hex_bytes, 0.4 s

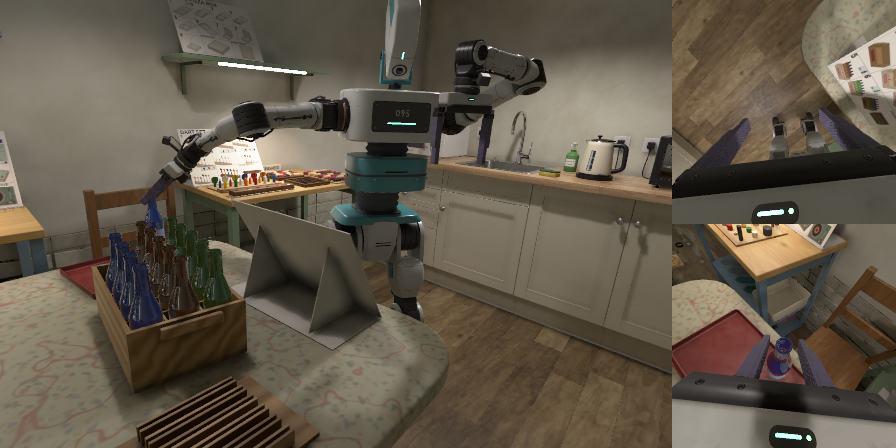R -618 318 1296, -71 70 0, -1 0 100, 52. L 328 121 1048, 0 100 0, -96 0 -27, 128. Base. Camera 1250, 1 28 96, 100 -4 0

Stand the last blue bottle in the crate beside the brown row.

7E57FF81980F7F680FFFE800800800800800800000800800800
